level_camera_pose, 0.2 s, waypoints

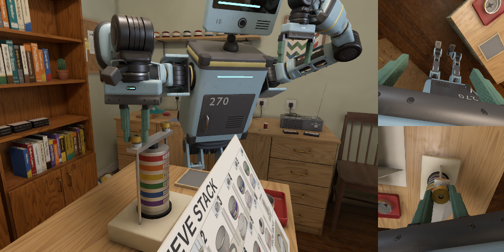R -113 148 480, 0 100 0, -100 0 0, 28. L 389 -34 880, 0 100 0, -95 0 -30, 110. Base. Camera 421, 0 25 97, 100 -2 0
R472537370500600500400500500028 L597492470500600500405500470110 B500500500

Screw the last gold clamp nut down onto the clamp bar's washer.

R472537370500600500403500523015
